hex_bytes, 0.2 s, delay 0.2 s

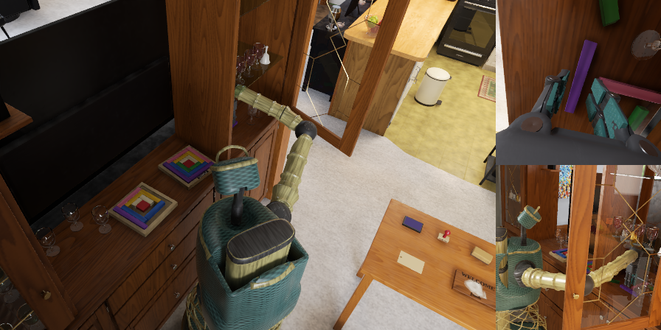R -9 1338 1730, 1 100 -1, -82 2 57, 42. Base. Camera 2307, 6 70 71, 100 -8 0

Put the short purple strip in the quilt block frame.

800800800800800800A02800800800
